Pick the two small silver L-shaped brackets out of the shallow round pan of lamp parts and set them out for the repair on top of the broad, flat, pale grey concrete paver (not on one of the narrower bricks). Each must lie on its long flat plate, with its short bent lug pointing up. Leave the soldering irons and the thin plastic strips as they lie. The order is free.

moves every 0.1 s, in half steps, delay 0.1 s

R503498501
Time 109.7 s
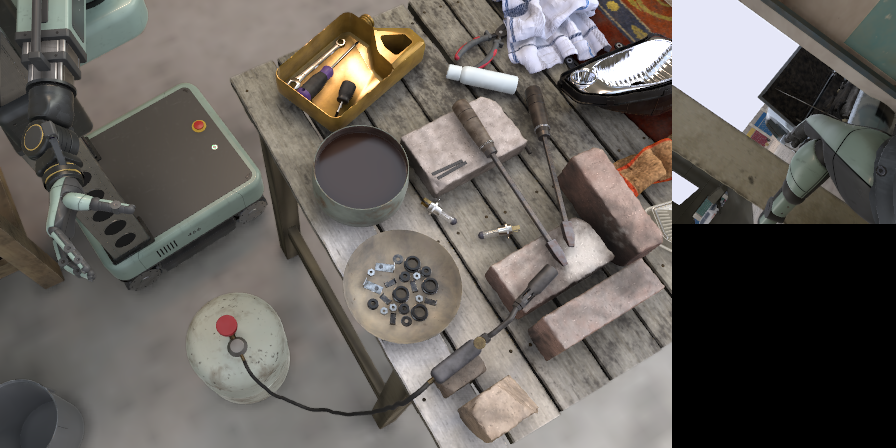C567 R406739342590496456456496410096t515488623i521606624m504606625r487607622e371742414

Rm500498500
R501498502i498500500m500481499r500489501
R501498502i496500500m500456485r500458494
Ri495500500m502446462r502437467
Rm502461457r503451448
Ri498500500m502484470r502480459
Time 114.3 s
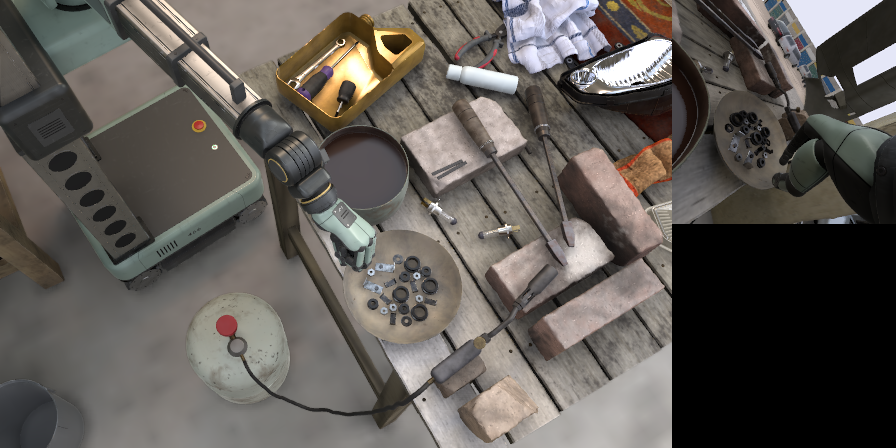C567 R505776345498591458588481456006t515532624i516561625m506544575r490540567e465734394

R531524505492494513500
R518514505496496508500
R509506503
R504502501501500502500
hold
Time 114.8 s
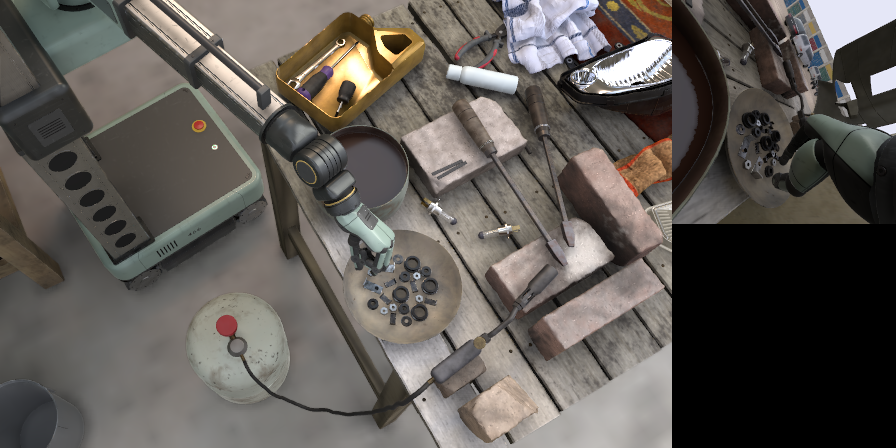C567 R513782345490587452592489462006t515532624i516561625m506544575r490540567e473738395

R501498502
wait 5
R501496504
hold
hold
hold
R500506500
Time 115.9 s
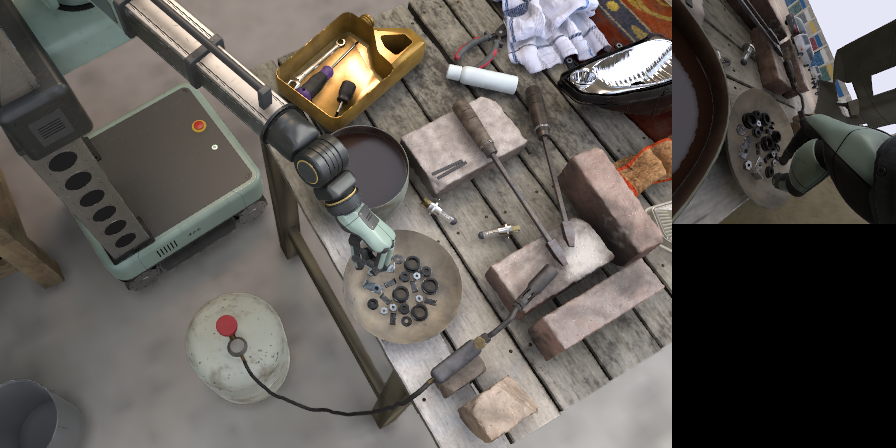C567 R513782346490587452592490462006t515532624i516561625m506544575r490540567e473738395

R501518496
R501534491
R501544489
R499544492
R500538494
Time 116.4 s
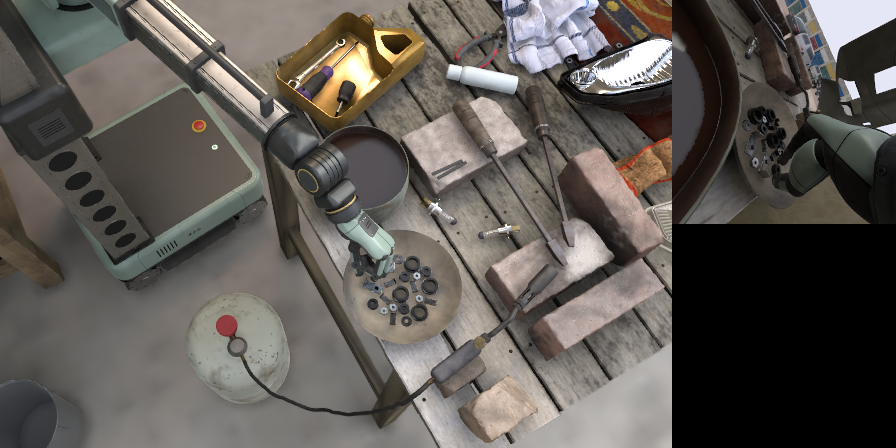C567 R513788344490587452592490462006t515532624i516561625m506544575r490540567e474742393

R499528498
R501522502
hold
hold
R501500502
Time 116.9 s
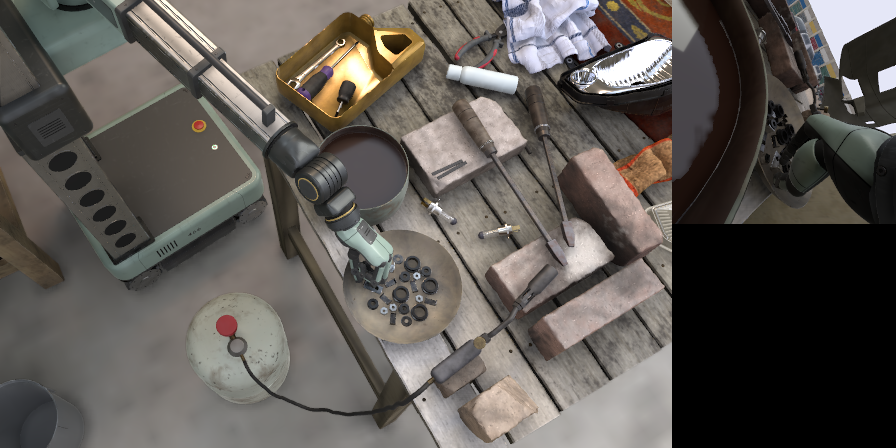C567 R513794343490587452592490462004t514533624i516561625m506544575r490540567e474748392

hold
Rt501498501
Rt501499501
Rt501503501i500497501
hold
Rt500504500i500495500
Rt500505500i500493500
Ri501494500
Rt500504500i501494499
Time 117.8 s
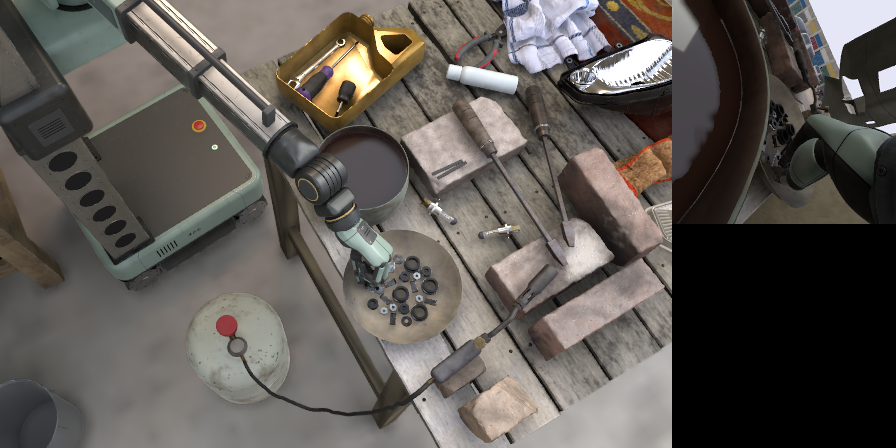C567 R513794343490587452592490462000t515539624i516556627m506544575r490540567e473748392

R501490502t501503499i501494498m500500499r500500499
R501480502t501507497i501491497m500500498r500500498
R504464505t501512495i502488495m500500497r500500497
R504452507m500500497r500500497
R506446513m500500497r500500497
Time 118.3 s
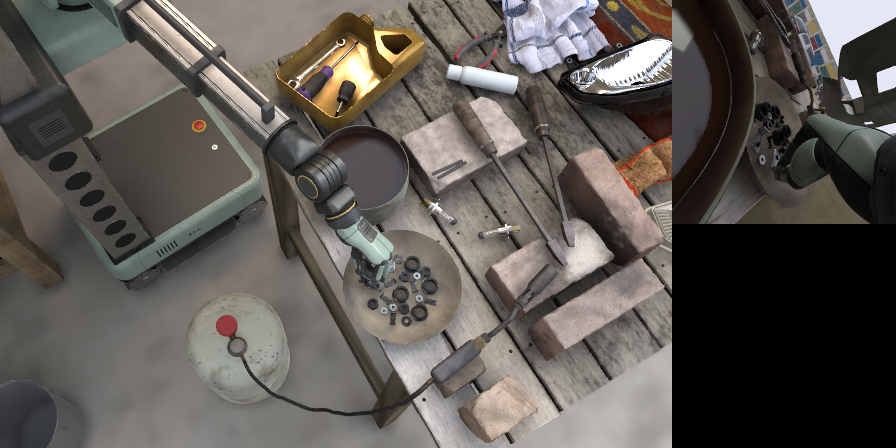C567 R513790343490587452592490462000t515540624i516552626m506544572r490540564e473745392

R507448515m500500497r500500497
R507458515t502511496i502488496m500500497r500500497
R506472511m500500497r500500497
R504484507
R501490504m500500497r500501497
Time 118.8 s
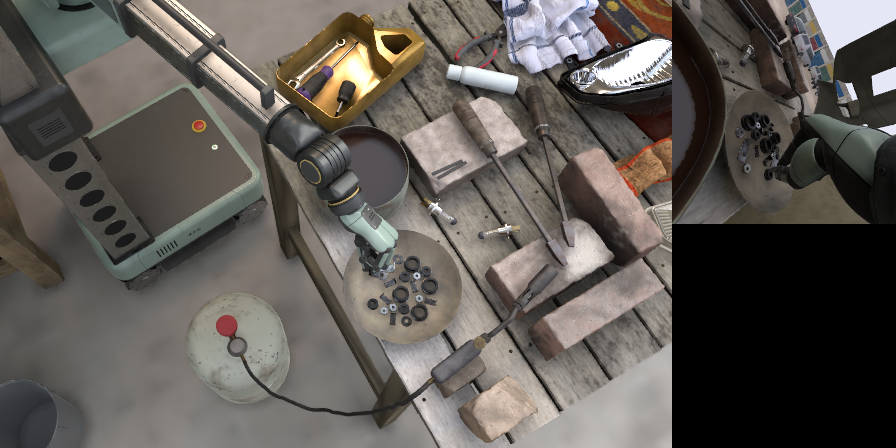C567 R514781346490587452592490462000t515541624i516553626m506544567r490540559e474737394

R501496502
Rm500500497
Rm500501498r500501499
R501498504
R507492508498498501500
R514484519498494501500m500500499r500501499
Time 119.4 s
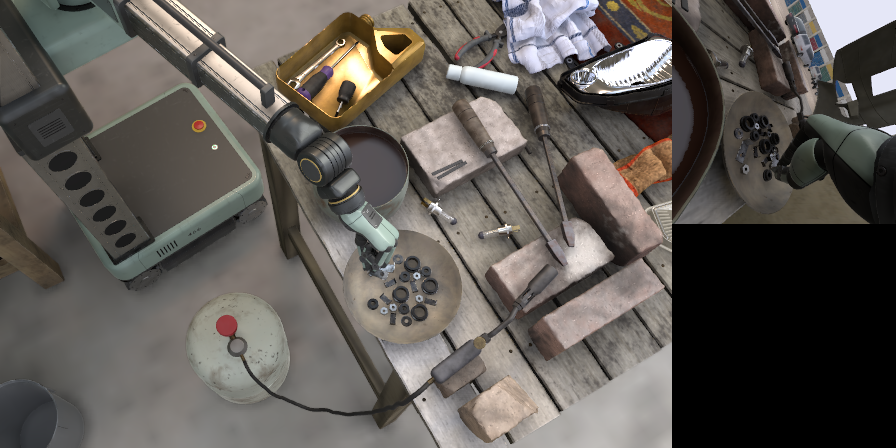C567 R515781346490587452592490462000t515541624i516553626m506545563r490542556e475737395

R527472533500490500500
R540464552500484500500
R555460573500476500500
R562460590500468500500
R568466602500460500500
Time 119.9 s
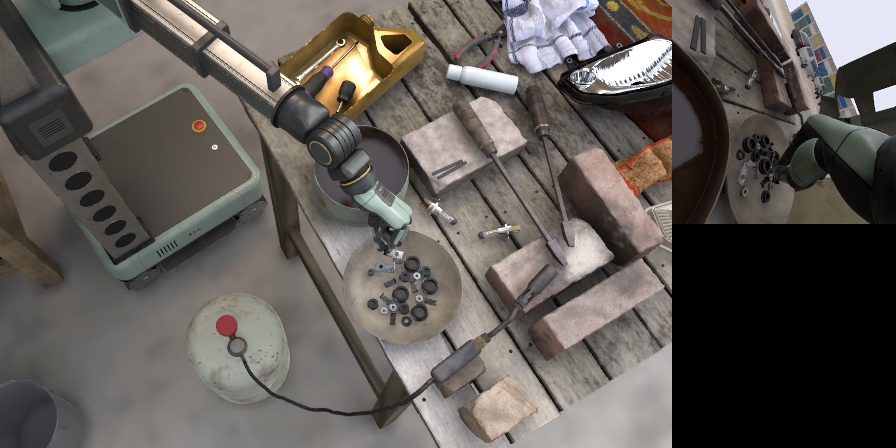C567 R521776353494587451595490470000t515541624i516553626m506545563r490543555e478732400

R568472609500456500500
R565478612500454500500
R559482614500454500500
R552486618502452499500
R546490620502452499500
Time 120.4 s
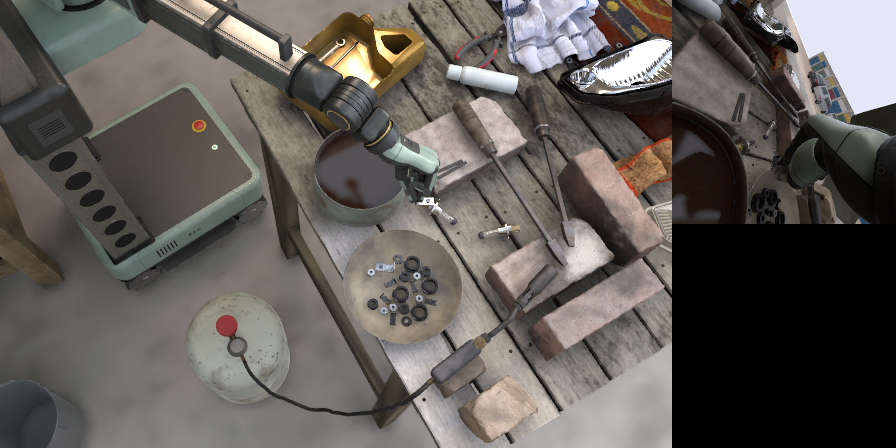C567 R537770379511587451599490505000t515541624i516553626m506545563r490543555e483727412

R537496625502454499500
R530502627502456499500
R521512627502458499500
R514522617502462499500
R509540596500470500500
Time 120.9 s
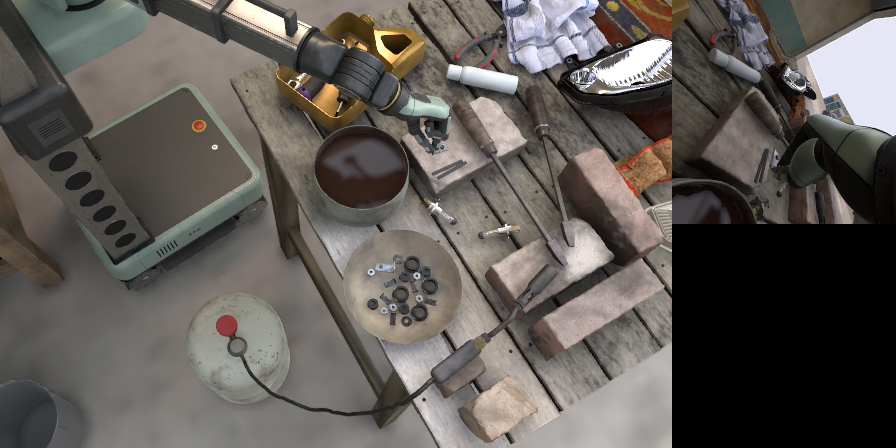C567 R545770406526587458592490537000t515541624i516553626m506545563r490543555e485727425

R507552567500476500500
R506556538
R504550518502492499500
R502536508
R501526504
